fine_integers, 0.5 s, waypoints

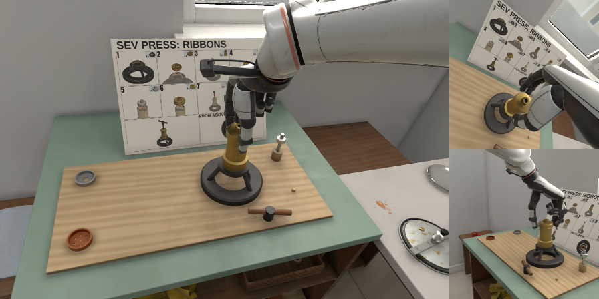R 762 -132 174, -2 -1 -100, 94 -33 -2, 70, tips 21 21 176, 34 112 178, 9 112 178, -14 57 94, -30 55 85. Camera 343 163 559, 64 -40 -65, -46 -88 10
76211,-13213,17378,-25564,-18181,362,6965,2128,2097,17643,3396,11166,17831,890,11218,17782,-1375,5680,9411,-2996,5514,8488

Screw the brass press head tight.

76322,-13312,17507,-19781,-24339,-1,6968,2134,2108,17644,3394,11238,17832,886,11294,17764,-1382,5692,9323,-2961,5504,8490
